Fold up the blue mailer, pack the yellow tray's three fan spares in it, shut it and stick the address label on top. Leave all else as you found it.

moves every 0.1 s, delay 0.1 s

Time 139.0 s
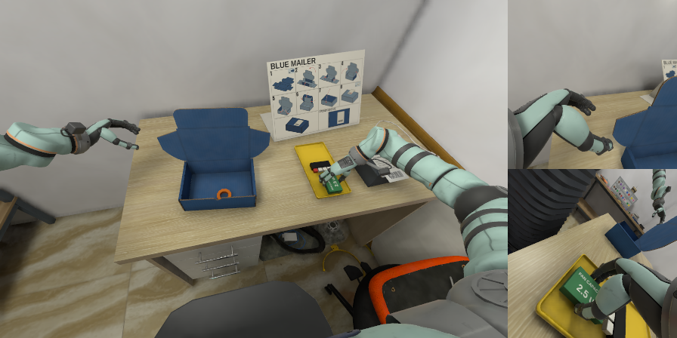C553 R571645351500600500402500482044t513512605i518569605m504569605e607578291 L418597354571567522529500404054t513494605i518427605m504427605e375534260 E488547

R500492499
R500486498
R500477498
R496470499500501501500
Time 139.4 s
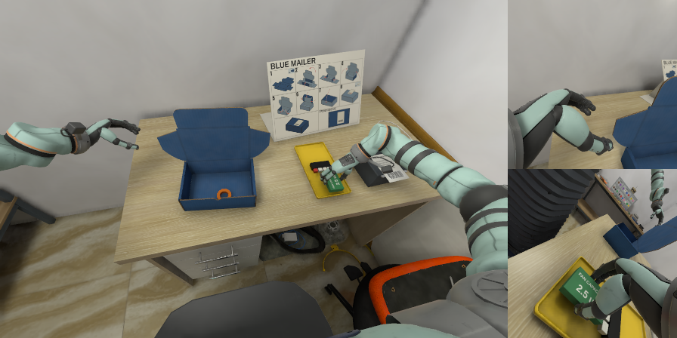C553 R571640351500600500402500482044t513512605i517568605m504569605e609575290 L418597354571567522529500404054t513494605i518427605m504427605e374534260 E488547

R479473501496507502500
R460481502492512504500
R448483500493511504500
R443482497497508502500
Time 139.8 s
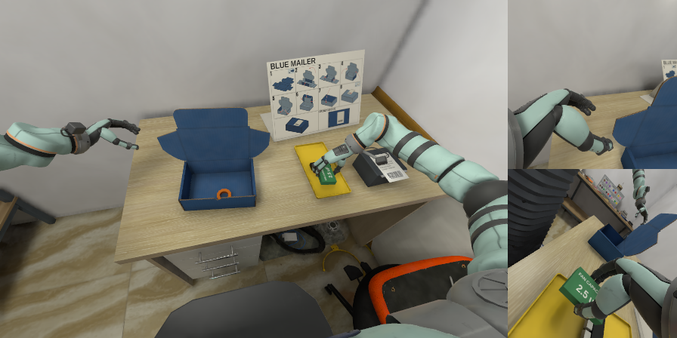C553 R556631351496600492400495495044t513512605i517568605m504569605e608575292 L417597354571567522529500404054t513494605i518427605m504427605e374534260 E488547

R440480493501505501500e486511508
R438479491503503500500e483511510
R436480490505503500500e479509513
R435482490506503499500e474508515
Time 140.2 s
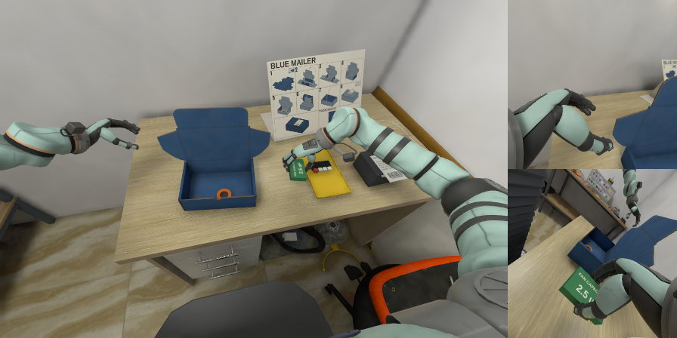C553 R529623348496600496400496502044t513512605i517568605m504569605e601579297 L418597354571567522529500404054t513494605i518427605m504427605e375534260 E488547

R435486491506504499500
R435490492506507499500
R437497496505511499500
R441504500502516499500
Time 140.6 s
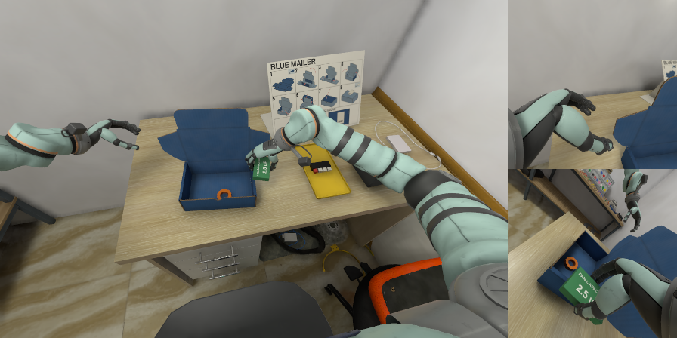C553 R501619346499600505401498512044t513512605i517568605m504569605e586583304 L418598354571567522529500404054t513494605i518427605m504427605e375534260 E488547

R449513506498523499500
R460521510495526500500
R480530509497517501500
R499538506
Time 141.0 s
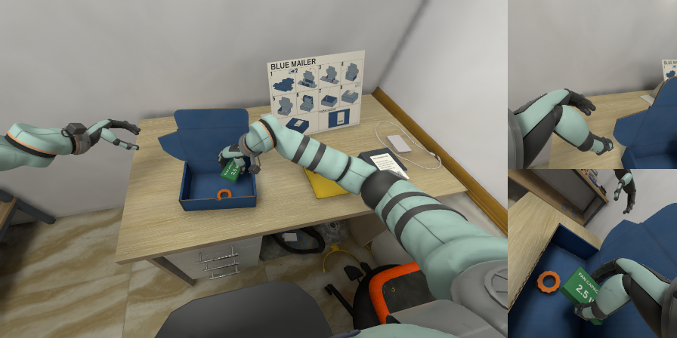C553 R483628350500600500409500541044t513512605i517568605m504569605e569590306 L418598354571567522529500404054t513494605i518427605m504427605e375534260 E488547

R507538503500501500500
R506534501
R503527500
R502519499
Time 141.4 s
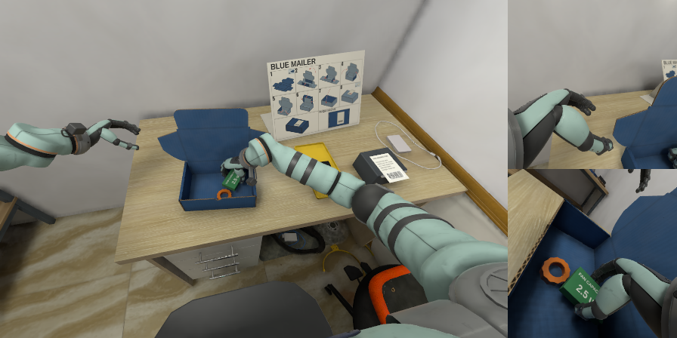C553 R484643351500600500409500542044t513512605i517568605m504569605e566596301 L418598354571567522529500404054t513494605i518427605m504427605e375534260 E488547

R502510499
hold
R502504499
hold
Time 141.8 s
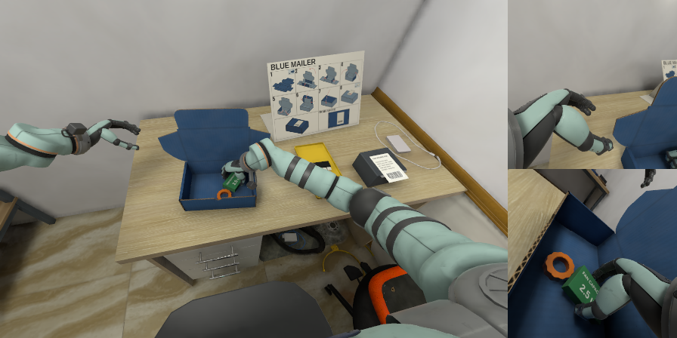C553 R484645351500600500409500542044t513512605i517568605m504568605e566596301 L418598355571567522529500404054t513494605i518427605m504427605e375534261 E488547

hold
R503503500
R504501502
R504503502
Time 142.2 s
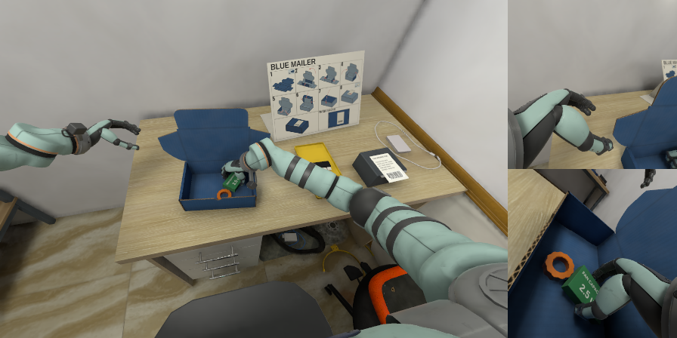C553 R485645352500600500409500542044t513512605i517568605m504568605e566596301 L418598355571567522529500404054t513494605i518427605m504427605e375534261 E488547

R503504501
R503504501t499517497i500489499
hold
hold
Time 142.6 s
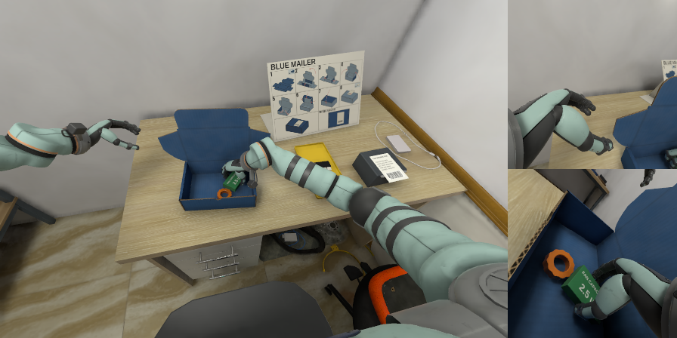C553 R485645352500600500409500542044t513512605i518568605m504568605e566596302 L418598355571567522529500404054t513494605i518427605m504427605e375534261 E488547

R503498500
R503494500
R503493501
R504494500
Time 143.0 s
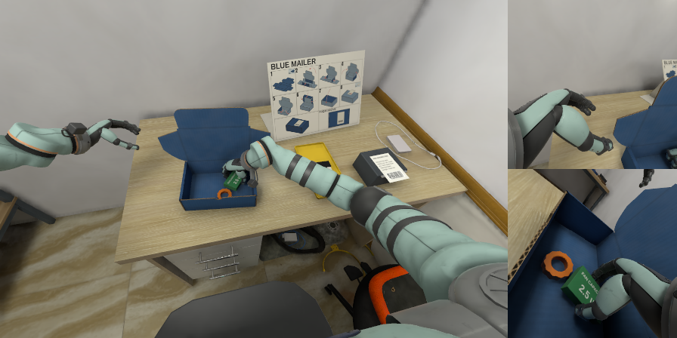C553 R485644352500600500409500542044t512512604i518568605m504569605e567595301 L418598354571567522529500404054t513494605i518427605m504427605e375534260 E488547

R505497499
R504501499
R502505500
R501507500
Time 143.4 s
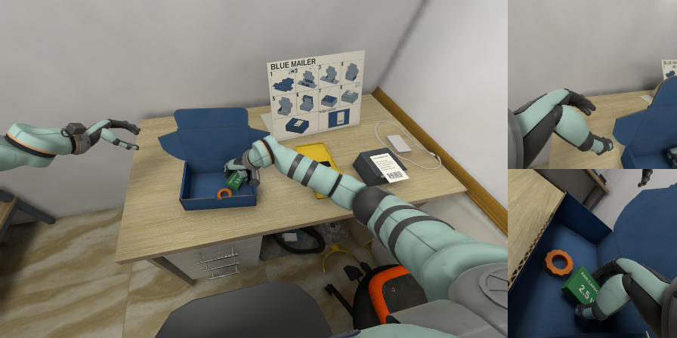C553 R487645352500600500409500542044t512512604i518568605m504569605e567596301 L418598354571567522529500404054t513494605i518427605m504427605e375534261 E488547

R501505499
Rt502517497
hold
hold
